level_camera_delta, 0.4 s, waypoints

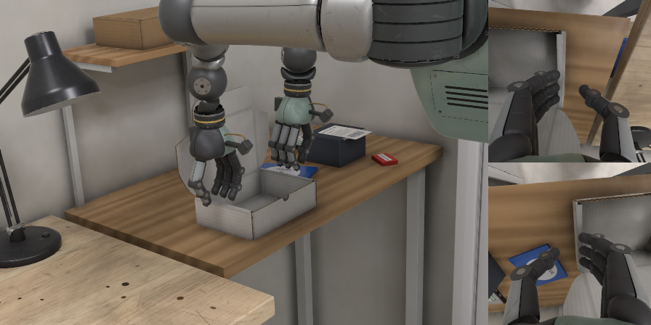R 82 523 1565, -8 100 0, -65 -5 -76, 30, tips 0 -25 145, 23 23 146, 0 23 147, -23 23 147. L -89 526 1381, -1 100 6, -67 4 -74, 30, tips 0 24 145, 23 -23 147, 0 -24 147, -23 -23 147. Base. Camera 616, -2 32 95, 100 6 0

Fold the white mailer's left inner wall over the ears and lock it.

R498519505500499500499t500500500i500500500m500500500r500500500 L503518497500500500500t500500500i500500500m500500500r500500500 B500500500
